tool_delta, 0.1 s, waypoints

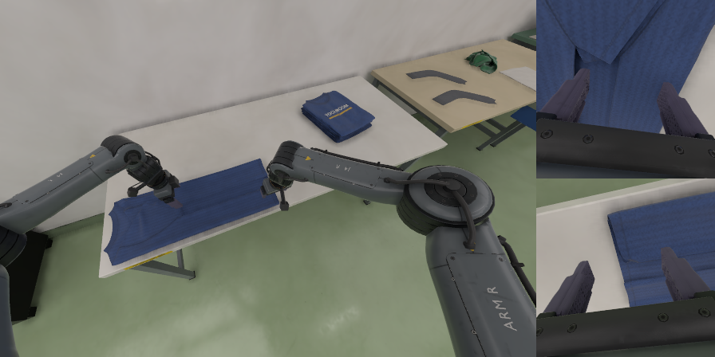R 24 629 345, -9 97 24, -93 0 -37, 82. L -371 649 333, 3 100 7, -33 -5 94, 82. Base. Head 6 57. Camera 1517, 0 84 54, 100 0 0

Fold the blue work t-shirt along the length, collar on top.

R501502503500499499497 L461509503495497480498 B500500500 E499500
